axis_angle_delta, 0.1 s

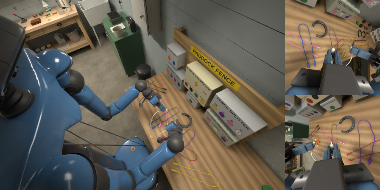R 468 -61 233, 36 58 -73, 23 -82 -53, 11. L 466 62 235, 35 -58 -73, -23 -81 53, 11. Base. Camera 277 -290 1024, 12 55 -83, 90 -42 -15

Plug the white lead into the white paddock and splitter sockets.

right position: 0.0 -0.1 0.0; gripper: 0.0
left position: 0.0 -0.1 0.0; gripper: 0.0
base: 0.0 -5.0 0.1
